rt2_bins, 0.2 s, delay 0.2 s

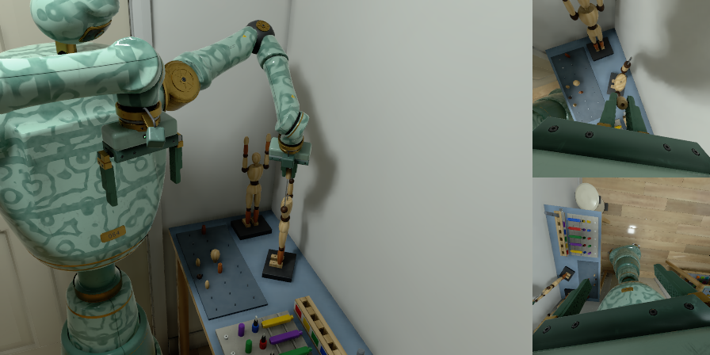R 348 -18 645, 0 1 -100, 0 -100 -1, 110. L 177 530 404, -23 30 -93, 79 61 0, 16. Base. Camera 965 -336 1080, -61 60 -51, 67 74 7

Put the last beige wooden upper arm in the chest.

0 128 128 128 128 128 128 0 128 128 128 128 128 128 254 128 128 128
